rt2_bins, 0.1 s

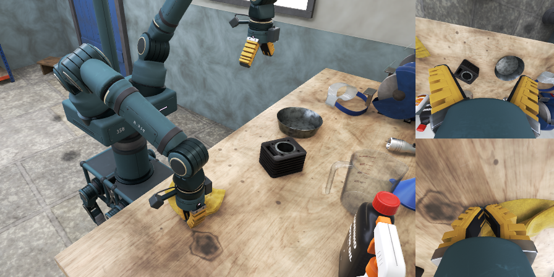R 695 -272 912, 0 0 -100, -98 21 0, 0. L 588 148 1179, 0 0 -100, 0 100 0, 87. Camera 1052 -628 1517, -53 62 -58, 76 65 1

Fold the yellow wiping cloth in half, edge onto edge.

0 127 126 128 128 128 128 255 128 128 128 128 128 128 1
